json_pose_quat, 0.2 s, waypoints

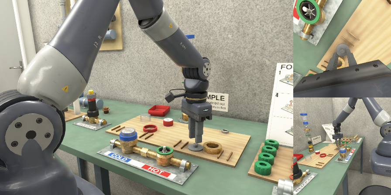R 519 -120 50, -1 0 -100, 60 80 0, 30. Base. Camera -89 -372 340, 79 57 -23, 58 -81 -4
{"arm": {"position": [0.519, -0.120, 0.050], "rotation": [0.005, -0.316, -0.949, 0.000], "gripper": 0.030}, "base": [0.000, 0.000, 0.000]}

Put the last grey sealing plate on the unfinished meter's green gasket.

{"arm": {"position": [0.520, -0.120, 0.048], "rotation": [0.001, -0.345, -0.939, 0.000]}}
